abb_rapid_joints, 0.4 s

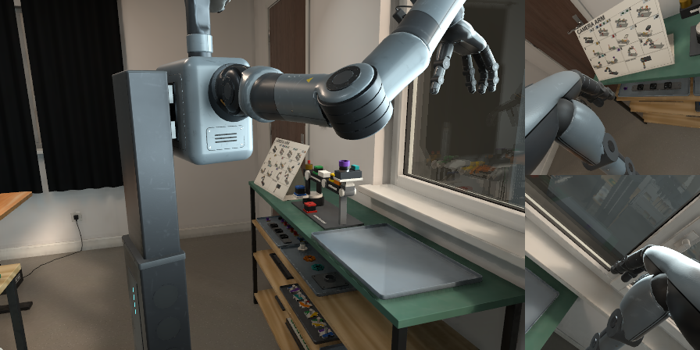R joints -1 82 41 103 -102 95 -165, 456 -440 521, 0 0 -100, 98 -18 0, 96, tips 17 -13 122, 29 106 123, 6 107 125, -18 107 121. L joints -25 34 55 129 51 -92 4, 296 601 326, 0 1 -100, -91 -42 0, 96, tips 17 12 122, 29 -104 124, 6 -107 125, -18 -106 121. Torso joints 801. Base. Camera -317 -931 515, 49 84 -21, 86 -51 -2
T_ROB_R: MoveAbsJ [-0.6,81.8,40.6,102.6,-101.6,95.0,-165.1], vmax, fine, tool0;
T_ROB_R: g_MoveTo 96.0;
T_ROB_R: Set_thumb [16.9,-12.7,121.9];
T_ROB_R: Set_index [29.1,106.0,123.5];
T_ROB_R: Set_middle [5.6,107.0,124.6];
T_ROB_R: Set_ring [-18.0,106.8,121.1];
T_ROB_L: MoveAbsJ [-24.9,34.2,54.8,128.6,50.6,-91.8,4.4], vmax, fine, tool0;
T_ROB_L: g_MoveTo 96.0;
T_ROB_L: Set_thumb [16.8,12.2,122.1];
T_ROB_L: Set_index [28.9,-104.1,124.1];
T_ROB_L: Set_middle [5.6,-107.1,124.6];
T_ROB_L: Set_ring [-17.9,-106.5,121.0];
Set_torso [801.2];
Set_base [0.0,0.0,0.0];

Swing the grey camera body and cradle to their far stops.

T_ROB_R: MoveAbsJ [-0.6,81.8,40.4,102.5,-101.6,94.9,-165.1], vmax, fine, tool0;
T_ROB_R: Set_thumb [16.8,-12.7,121.9];
T_ROB_R: Set_index [29.1,105.9,123.5];
T_ROB_L: MoveAbsJ [-23.6,37.2,48.0,130.9,50.4,-90.4,0.7], vmax, fine, tool0;
T_ROB_L: g_MoveTo 78.6;
T_ROB_L: Set_thumb [16.9,1.3,123.7];
T_ROB_L: Set_index [27.5,-91.5,125.2];
T_ROB_L: Set_middle [5.6,-96.6,124.6];
T_ROB_L: Set_ring [-17.4,-95.7,121.1];
Set_base [0.2,0.0,0.0];
